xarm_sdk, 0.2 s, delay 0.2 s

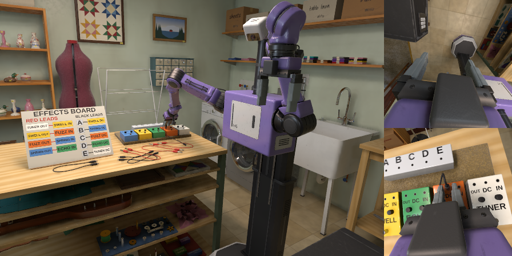R 161 -788 948, -1 -66 -75, -100 2 0, 21. L 383 394 1304, 0 0 -100, 0 -100 0, 94. Base. Camera 924 868 1413, -49 -83 -26, -86 50 3
right.set_servo_cartesian([161.3, -788.5, 948.2, -179.8, -41.5, -91.1])
right.set_gripper_position(187)
left.set_servo_cartesian([382.8, 394.2, 1303.7, 180.0, 0.0, 0.0])
left.set_gripper_position(850)
base.move(0.0, 0.0, 0.0)

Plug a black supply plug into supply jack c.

right.set_servo_cartesian([162.0, -778.4, 960.2, -179.9, -41.6, -91.0])
left.set_servo_cartesian([383.1, 393.9, 1303.6, 180.0, 0.0, 0.0])
